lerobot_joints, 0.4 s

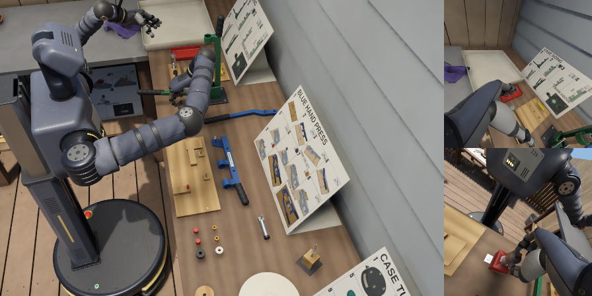R joints 95 -5 -89 62 131 -100 -98, 433 103 111, 0 0 -100, -98 19 0, 17, tips 16 25 124, 16 69 125, 7 45 63, -10 43 56, -22 42 51. L joints -13 70 58 139 66 -95 111, 412 413 258, 68 -41 -61, -42 -90 13, 96, tips 15 12 123, 21 -106 124, 4 -106 125, -13 -107 122, -28 -104 102. Torso joints 610. Base. Camera 217 -1043 1172, 21 62 -75, 95 -31 1
{"right_j1.pos": 95.0, "right_j2.pos": -4.5, "right_j3.pos": -89.1, "right_j4.pos": 61.9, "right_j5.pos": 130.6, "right_j6.pos": -99.6, "right_j7.pos": -98.5, "right_grip.pos": 18, "right_thumb_x.pos": 16.3, "right_thumb_y.pos": 24.5, "right_thumb_z.pos": 124.0, "right_index_x.pos": 15.7, "right_index_y.pos": 68.5, "right_index_z.pos": 125.4, "right_middle_x.pos": 6.6, "right_middle_y.pos": 45.4, "right_middle_z.pos": 62.7, "right_ring_x.pos": -10.3, "right_ring_y.pos": 42.8, "right_ring_z.pos": 56.0, "right_little_x.pos": -21.9, "right_little_y.pos": 41.6, "right_little_z.pos": 50.8, "left_j1.pos": -13.5, "left_j2.pos": 69.6, "left_j3.pos": 58.5, "left_j4.pos": 138.8, "left_j5.pos": 66.2, "left_j6.pos": -95.1, "left_j7.pos": 110.6, "left_grip.pos": 100, "left_thumb_x.pos": 15.0, "left_thumb_y.pos": 12.0, "left_thumb_z.pos": 123.1, "left_index_x.pos": 21.1, "left_index_y.pos": -105.6, "left_index_z.pos": 124.2, "left_middle_x.pos": 3.9, "left_middle_y.pos": -106.2, "left_middle_z.pos": 125.3, "left_ring_x.pos": -12.6, "left_ring_y.pos": -106.9, "left_ring_z.pos": 121.5, "left_little_x.pos": -28.2, "left_little_y.pos": -104.4, "left_little_z.pos": 102.2, "t1.pos": 610.1, "forward.pos": 0.0, "left.pos": 0.0, "turn_left.pos": 0.0}

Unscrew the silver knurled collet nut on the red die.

{"right_j1.pos": 98.5, "right_j2.pos": 11.5, "right_j3.pos": -92.7, "right_j4.pos": 85.7, "right_j5.pos": 126.9, "right_j6.pos": -65.5, "right_j7.pos": -53.0, "right_grip.pos": 23, "right_thumb_x.pos": 15.6, "right_thumb_y.pos": 21.3, "right_thumb_z.pos": 124.0, "right_index_x.pos": 15.6, "right_index_y.pos": 72.5, "right_index_z.pos": 125.5, "right_middle_x.pos": 6.6, "right_middle_y.pos": 43.4, "right_middle_z.pos": 69.7, "right_ring_x.pos": -10.3, "right_ring_y.pos": 39.8, "right_ring_z.pos": 60.0, "right_little_x.pos": -22.0, "right_little_y.pos": 40.6, "right_little_z.pos": 53.8, "left_j1.pos": -13.3, "left_j2.pos": 69.9, "left_j3.pos": 58.7, "left_j4.pos": 138.6, "left_j5.pos": 66.5, "left_j6.pos": -95.2, "left_j7.pos": 110.7, "left_grip.pos": 100, "left_thumb_x.pos": 15.0, "left_thumb_y.pos": 12.0, "left_thumb_z.pos": 123.1, "left_index_x.pos": 21.1, "left_index_y.pos": -105.6, "left_index_z.pos": 124.2, "left_middle_x.pos": 3.9, "left_middle_y.pos": -106.2, "left_middle_z.pos": 125.3, "left_ring_x.pos": -12.6, "left_ring_y.pos": -106.9, "left_ring_z.pos": 121.5, "left_little_x.pos": -28.2, "left_little_y.pos": -104.4, "left_little_z.pos": 102.2, "t1.pos": 608.4, "forward.pos": 0.0, "left.pos": 0.0, "turn_left.pos": 0.0}
